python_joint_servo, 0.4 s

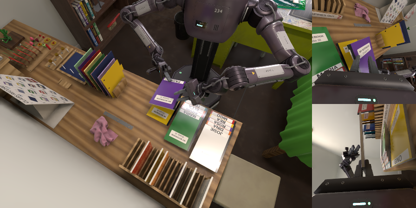R joints 21 66 -88 117 52 23 -45, 417 -106 103, 69 68 24, 19 15 -97, 7. L joints 76 42 -69 100 -56 9 -58, 538 -14 188, 17 -75 -64, -50 -63 60, 24. Torso joints 623. Base. Camera 929 99 950, -37 -23 -90, -40 92 -8
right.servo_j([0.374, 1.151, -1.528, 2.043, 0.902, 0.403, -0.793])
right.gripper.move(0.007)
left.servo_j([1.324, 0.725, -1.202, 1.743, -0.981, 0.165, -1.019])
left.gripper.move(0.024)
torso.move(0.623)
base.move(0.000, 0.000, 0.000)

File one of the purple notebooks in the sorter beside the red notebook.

right.servo_j([0.445, 1.088, -1.505, 1.951, 0.977, 0.563, -0.680])
right.gripper.move(0.000)
left.servo_j([1.429, 0.750, -1.112, 1.657, -1.104, 0.351, -0.943])
